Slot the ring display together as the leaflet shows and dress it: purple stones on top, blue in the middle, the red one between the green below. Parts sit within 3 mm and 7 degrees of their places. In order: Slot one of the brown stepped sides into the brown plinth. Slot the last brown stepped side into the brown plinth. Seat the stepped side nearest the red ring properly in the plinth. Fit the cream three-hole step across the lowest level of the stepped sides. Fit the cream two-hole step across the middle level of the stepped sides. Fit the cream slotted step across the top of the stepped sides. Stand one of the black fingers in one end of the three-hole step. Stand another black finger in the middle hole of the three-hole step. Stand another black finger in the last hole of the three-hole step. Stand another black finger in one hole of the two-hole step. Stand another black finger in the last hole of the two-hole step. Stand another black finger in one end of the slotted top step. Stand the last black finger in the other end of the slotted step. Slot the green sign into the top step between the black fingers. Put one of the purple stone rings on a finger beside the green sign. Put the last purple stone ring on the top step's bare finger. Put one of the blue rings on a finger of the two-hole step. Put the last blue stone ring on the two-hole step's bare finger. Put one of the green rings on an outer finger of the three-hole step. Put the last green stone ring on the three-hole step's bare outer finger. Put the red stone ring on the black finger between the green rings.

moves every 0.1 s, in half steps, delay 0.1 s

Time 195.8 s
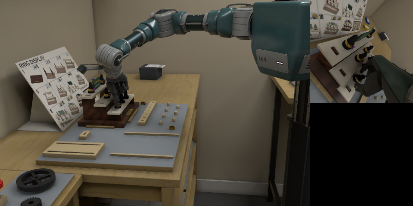C517 R457597556514599503488499599016t515525624i515569625m507542572r490541564l478540558e505527589

R502454500i500499500m499501502
R511436494500504500500l501499501
R527438486500514500500m500501501e499446494
R549458476500526500500e496438487
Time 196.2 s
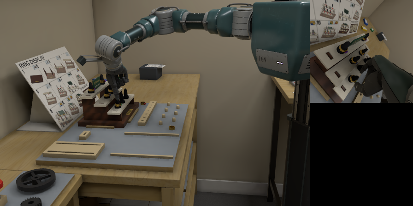C517 R458588555514599502490499600016t515525624i515569625m506543574r490541566l479539559e506525590

R573476464500540500500e496446485
R593498455500546500500e496472487
R597506452500550500500e494478485
R597514452500550500500e495492491
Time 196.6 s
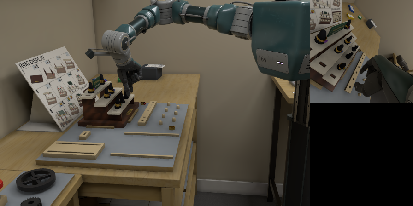C517 R473584547513599498517499599016t515525624i515569625m507543574r490541566l479539560e505514588

R595520453500550498500e495504493
R595530453498550498500e495516495
R593538455498550500500e495520495
R587548456498550500500
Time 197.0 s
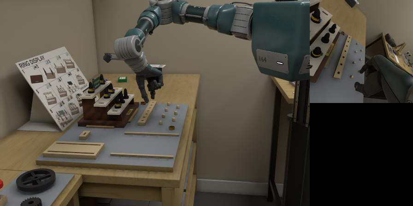C517 R491589538512599494550500587016t515525624i515569625m507543574r490541566l479539560e504514586

R578560460498550500500
R560566470498544500500e497542504
R537566484500532500500
R517550493498520500500
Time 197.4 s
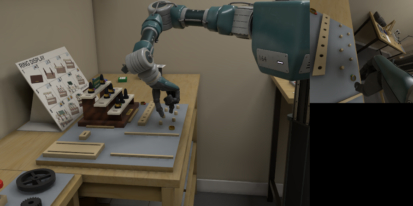C517 R504601530509599490574500567016t515525624i515569625m507543574r490541566l479539560e503520585

R507526497
hold
R502498498500500500500
hold
R504502501
